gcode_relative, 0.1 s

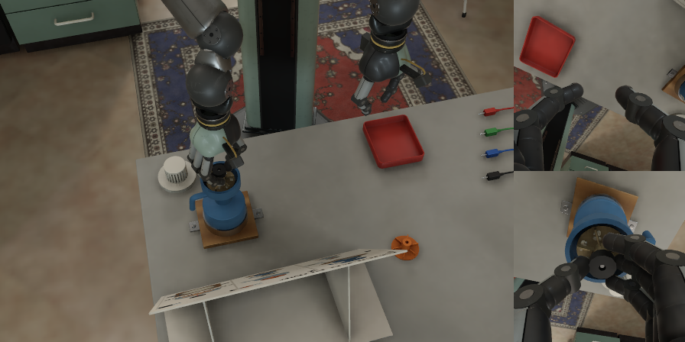R 612 -36 191, 1 -1 -100, 64 -77 1, 21, tips 0 -17 145, 23 12 145, 0 21 148, -23 12 145. L 486 251 278, 0 0 -100, 71 -70 0, 30, tips 0 25 145, 23 -102 129, 0 -23 147, -23 -102 129. Base. Camera 1291 155 1135, -58 -10 -81, -13 99 -3

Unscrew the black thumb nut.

T1 G91 G1 X0.0 Y0.0 Z0.0 A-0.1 B0.0 C0.2 S21.7
T1 M100 (thumb) 0.0 -1.2 0.6
T1 M100 (middle) 0.0 2.0 0.5
T2 G91 G1 X0.0 Y0.0 Z0.0 A0.0 B0.0 C0.0 S30.8
